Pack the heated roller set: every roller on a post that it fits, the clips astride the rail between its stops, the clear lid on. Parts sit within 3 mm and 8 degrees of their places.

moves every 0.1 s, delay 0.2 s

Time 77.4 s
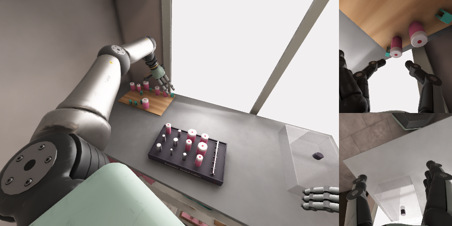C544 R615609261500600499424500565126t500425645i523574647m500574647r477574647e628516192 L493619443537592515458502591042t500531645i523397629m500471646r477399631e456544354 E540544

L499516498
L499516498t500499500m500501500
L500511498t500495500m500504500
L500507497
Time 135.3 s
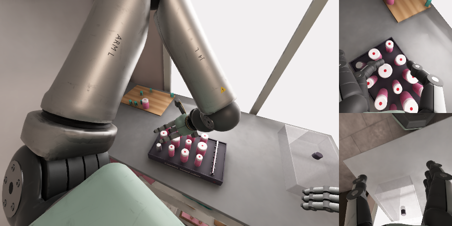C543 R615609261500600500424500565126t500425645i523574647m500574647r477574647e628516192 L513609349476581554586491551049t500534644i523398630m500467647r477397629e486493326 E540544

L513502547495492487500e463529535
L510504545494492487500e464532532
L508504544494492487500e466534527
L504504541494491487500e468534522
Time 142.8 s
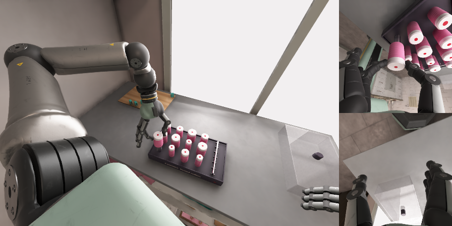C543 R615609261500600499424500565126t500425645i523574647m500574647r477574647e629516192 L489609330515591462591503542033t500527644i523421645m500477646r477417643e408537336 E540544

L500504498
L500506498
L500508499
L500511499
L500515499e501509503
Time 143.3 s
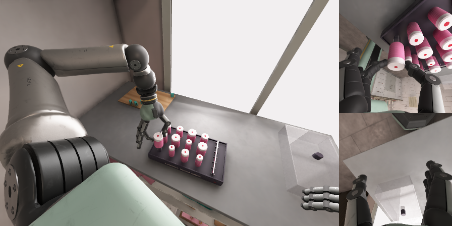C543 R615609261500600499424500565126t500425645i523574647m500574647r477574647e629516192 L489611330516592463591502542033t500527644i523421645m500477646r477417643e407538336 E540544

L500517499
L499518499
L500514499
L500510499t500484495i500501500m500523492r500501500
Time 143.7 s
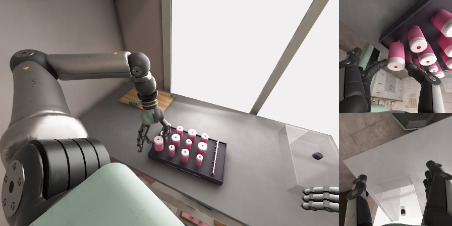C543 R615609261500600499424500565126t500425645i523574647m500574647r477574647e629516192 L489618330515592463591502542033t500527644i523421645m500477646r477417643e408541337 E540544

L500505499t500494499m500508498
L500502499t500501500i500499500m500500501r500499500
Li500499500m500499500r500499500
Lt500501500
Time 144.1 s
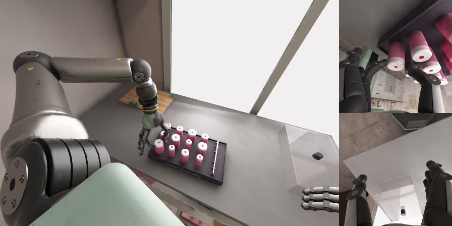C543 R615609261500600499424500565126t500425645i523574647m500574647r477574647e629516192 L489623330516592463591502542035t500528645i523422645m500475646r477418643e408543337 E540544

Lt500501500m500500499
Lt500503500m500498499
Lt500506500i500492496m500494500r500494496
Lt500506500i500487492m500493500r500487491
L500498499t500503500i500483489m500495500r500486490
L500491499i500485489m500498500r500488491
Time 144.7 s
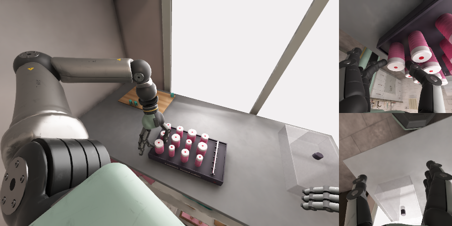C543 R615609261500600499424500565126t500425645i523574647m500574647r477574647e629516192 L489623330515592463591502542043t500532644i523418644m500471646r477415642e408543337 E540544

L500483501t500499500i500488491r500491493
L505479515501496502500i500492494r500494495
L511479531502491504500i500495496r500495496
L515488543502488506500t500496501m500504501
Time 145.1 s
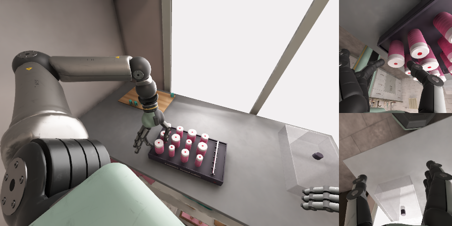C543 R615609261500600499424500565126t500425645i523574647m500574647r477574647e629516192 L489618331516592463590502543048t500534644i523401632m500468646r477401632e409541338 E540544

L515499550502487507500t500493501m500508501
L514505552503485507500t500490500m500511500
L511505549504484507500t500497499m500504499r500501501
L507505548505483507500t500490497i500500499m500514496r500504504e530488510
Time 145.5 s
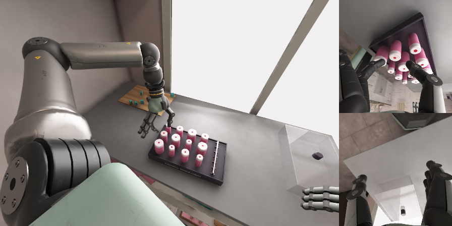C543 R615609261500600499424500565126t500425645i523574647m500574647r477574647e628516192 L495615351513594468581508558040t500530645i523400631m500472647r477397629e421533344 E540544

L503505546505483507500t500498500i500498498m500502500r500501500
L498505544505483507500t500496501i500497497m500502501
L494506542505483506500t500498500i500496496m500503500r500499499
L489506541506482506500t500490497i500499499m500515495r500503503
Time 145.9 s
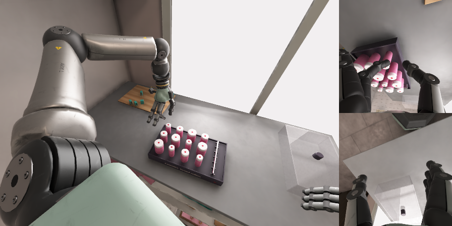C543 R615609261500600499424500565126t500425645i523574647m500574647r477574647e628516192 L498617370510597476565512575023t500523644i523402633m500482645r477399631e431529347 E540544

L485505538506482505500t500499500i500496496m500499500r500499499
L480505537506482505500i500498498
L475505535506483504500
L469506535506482504500
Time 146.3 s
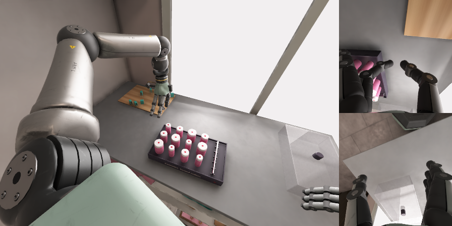C544 R615609261500600499424500565126t500425645i523574647m500574647r477574647e628516192 L494620388507599485541511590012t500519643i523402634m500489643r477400631e437530349 E540544

L464506534506482504500i500498498m500498501e500503501
L460506531506483504500
L458505531506483503500i500497497
L455506530506484502500r500500501
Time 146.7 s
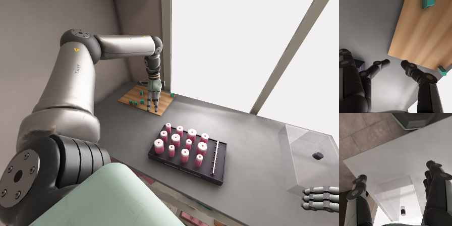C544 R615609261500600499424500565126t500425645i523574647m500574647r477574647e628516192 L479623406503600495513504599024t500522645i523404635m500480646r477398629e437532349 E540544

L456507527506487502500i500495496
L463509520504490502500
L476511513503493501500r500501500e500515503
L489507506i500496496
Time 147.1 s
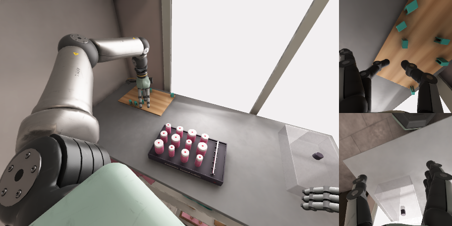C544 R615609261500600499424500565126t500425645i523574647m500574647r477574647e629516192 L460627419500600503490497599024t500522645i523404635m500479647r477397629e434537349 E540544

Li500496497
hold
Li500496496r500498498
Li500498498
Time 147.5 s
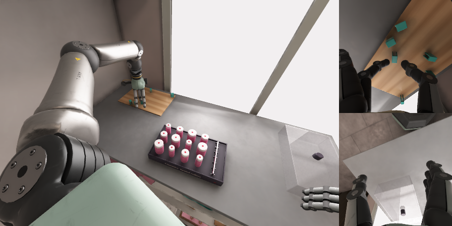C544 R615609261500600499424500565126t500425645i523574647m500574647r477574647e629516192 L455630421499600505486495599024t500522645i523401632m500479647r477401632e433540349 E540544

Lr500498498
Lr500495496
L501498498
hold
hold
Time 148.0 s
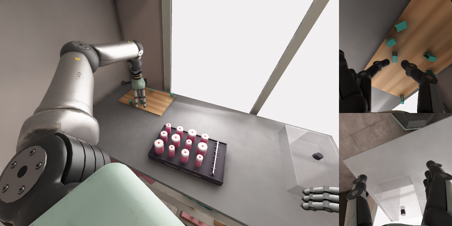C544 R615609261500600499424500565126t500425645i523574647m500574647r477574647e629516192 L455630421499600505486495599024t500522645i523397629m500479647r477403634e433540349 E540544

L500498498r500498498
hold
L500501498
L500506498500501500500r500498498
L500511498r500497497
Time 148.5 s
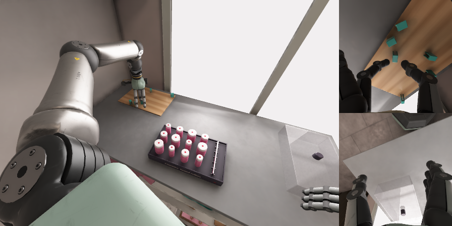C544 R615609261500600499424500565126t500425645i523574647m500574647r477574647e629516192 L455629421499600505486495599024t500522645i523397629m500479647r477399631e433539349 E540544

L500513498
L500511498t500498500m500503500r500498498
L500507498t500496500m500505500
L501503499m500505500
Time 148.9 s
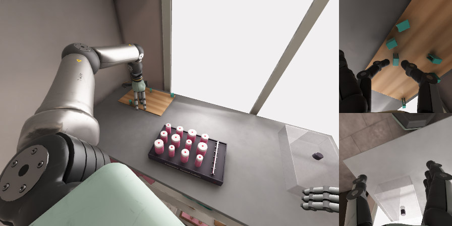C544 R615609261500600499424500565126t500425645i523574647m500574647r477574647e629516192 L455634421499600505487495599024t500522645i523397629m500479647r477399631e433541350 E540544

Lt500496501m500505500
Lt500496501m500505500
Lt500496500m500505500
Lt500495500m500505500
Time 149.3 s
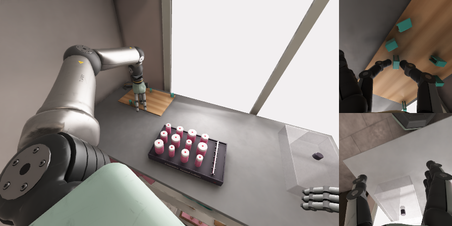C544 R615609261500600499424500565126t500425645i523574647m500574647r477574647e629516192 L455636421499600505487495599016t500518645i523397629m500484647r477400632e433543350 E540544

Lt500498499m500502499
Lt500494498i500502502m500509496r500498498
Lt500489495i500506505m500518491r500501501
Lt500485493m500523488r500505504
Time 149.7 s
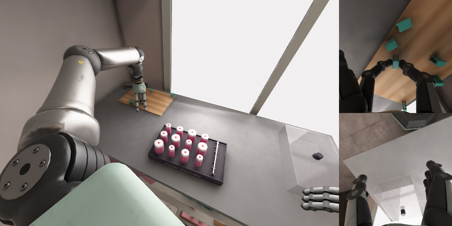C544 R615609261500600499424500565126t500425645i523574647m500574647r477574647e629516192 L455636421499600505487495599011t500515645i523397629m500487647r477400632e433543350 E540544

Li500506505m500522489r500507505
Li500506505r500507505
Li500506505r500507505
Li500507505r500507504
